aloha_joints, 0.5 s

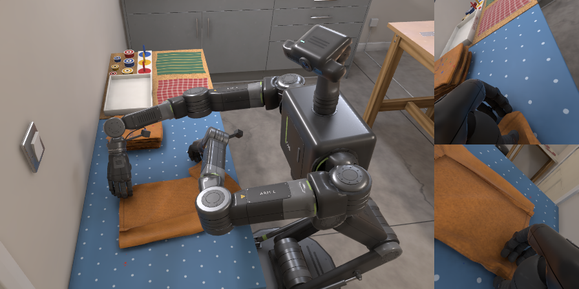R joints 83 16 -74 37 109 -78 -80, 626 -108 815, 0 1 -100, -7 100 1, 31, tips 15 24 124, 21 70 125, 4 70 125, -12 70 122, -27 72 110. L joints 85 -2 -96 100 55 -56 40, 341 -209 814, 0 0 -100, -35 94 0, 29, tips 15 -27 123, 21 -70 125, 4 -71 125, -13 -69 121, -28 -71 109. Torso joints 222. Base. Camera 455 707 1714, -13 -74 -66, -99 15 2
[1.487, -0.030, -1.674, 1.739, 0.960, -0.981, 0.705, 0.30, 0.015, -0.027, 0.123, 0.021, -0.070, 0.125, 0.004, -0.071, 0.125, -0.013, -0.069, 0.121, -0.028, -0.071, 0.109, 1.454, 0.277, -1.291, 0.639, 1.907, -1.366, -1.389, 0.32, 0.015, 0.024, 0.124, 0.021, 0.070, 0.125, 0.004, 0.070, 0.125, -0.012, 0.070, 0.122, -0.027, 0.072, 0.110, 0.222, 0.000, 0.000, 0.000]

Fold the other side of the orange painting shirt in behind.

[1.479, -0.013, -1.680, 1.761, 0.944, -0.981, 0.714, 0.00, 0.018, -0.058, 0.113, 0.020, -0.049, 0.120, 0.004, -0.057, 0.122, -0.013, -0.061, 0.121, -0.028, -0.063, 0.110, 1.452, 0.266, -1.294, 0.638, 1.899, -1.360, -1.381, 0.18, 0.015, 0.032, 0.125, 0.021, 0.062, 0.125, 0.004, 0.064, 0.125, -0.012, 0.062, 0.122, -0.028, 0.064, 0.110, 0.222, 0.000, 0.000, 0.000]
